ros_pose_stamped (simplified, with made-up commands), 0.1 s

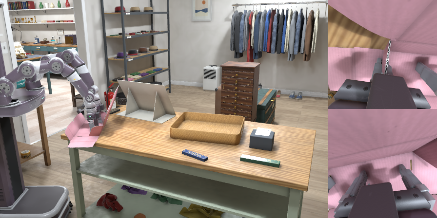R 517 -41 796, 9 0 -100, 1 -100 0, 94. L 515 123 799, 16 -3 -99, -5 -100 2, 8. Base. Camera 1036 -1930 1514, -3 95 -30, 100 3 -2
right_pose: {position: {x: 0.5168, y: -0.0407, z: 0.7959}, orientation: {x: -0.999, y: -0.004, z: -0.044, w: 0.000}}
right_gripper: {position: 0.0940}
left_pose: {position: {x: 0.5154, y: 0.1226, z: 0.7991}, orientation: {x: 0.997, y: -0.023, z: 0.079, w: 0.012}}
left_gripper: {position: 0.0079}
base: {forward: 0.0000, left: 0.0000, turn_left: 0.000}

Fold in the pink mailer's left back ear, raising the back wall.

right_pose: {position: {x: 0.5189, y: -0.0416, z: 0.7879}, orientation: {x: -0.999, y: 0.001, z: -0.048, w: -0.001}}
left_pose: {position: {x: 0.5144, y: 0.1233, z: 0.7929}, orientation: {x: 0.997, y: -0.027, z: 0.073, w: 0.004}}
left_gripper: {position: 0.0077}
base: {forward: 0.0001, left: 0.0000, turn_left: 0.000}
